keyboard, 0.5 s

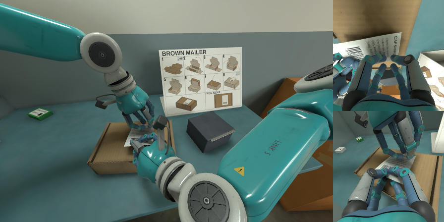R -71 254 181, -59 36 72, 59 80 8, 0, tips 0 -7 122, 9 0 123, 0 6 123, -7 0 124. L -65 250 257, 29 95 4, -71 19 68, 18, tips 0 16 123, 15 0 123, 0 -16 123, -15 0 123. Base. Head -10 38. Camera 1136, 0 62 79, 100 0 0

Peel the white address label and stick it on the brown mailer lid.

L> d1 f13 x1
